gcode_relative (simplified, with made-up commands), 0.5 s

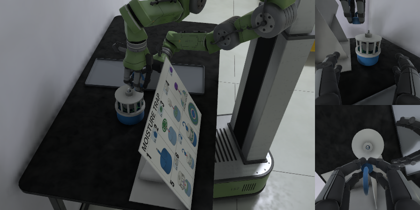R 477 222 169, 0 0 -100, -59 -81 0, 3, tips 19 -10 146, 18 9 146, -18 11 147, -18 -12 147. L 442 103 77, 57 80 -21, 81 -58 0, 126, tips 18 74 147, 18 -74 147, -18 -74 147, -18 74 147. Base. Camera 521 1006 823, -10 -72 -69, -99 13 1

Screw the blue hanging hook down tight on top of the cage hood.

T1 G91 G1 X16.7 Y-13.0 Z-1.7 A0.0 B0.2 C9.5 S1.6
T2 G91 G1 X36.0 Y45.5 Z-26.3
